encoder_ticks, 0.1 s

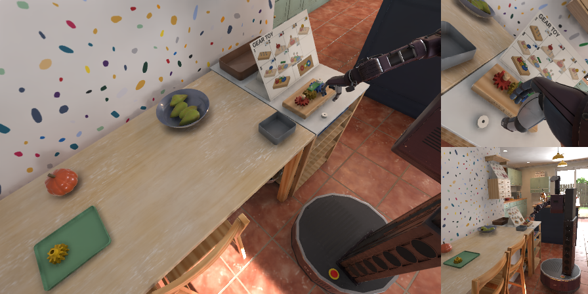R joints 72 56 -95 127 32 -69 79, 453 -148 108, 0 1 -100, 100 8 0, 36, tips 13 15 105, 20 64 105, 5 63 106, -8 34 55, -18 33 50. Torso joints 634. Base. Camera 54 605 809, 54 -25 -81, -55 -83 -11
2863,2689,966,3487,2417,1267,2943,36,13,15,105,20,64,105,5,63,106,-8,34,55,-18,33,50,634,0,0,2048

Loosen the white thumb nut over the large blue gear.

2891,2668,989,3474,2454,1179,3010,37,13,14,105,20,64,105,5,63,106,-9,34,55,-17,33,49,634,0,0,2048
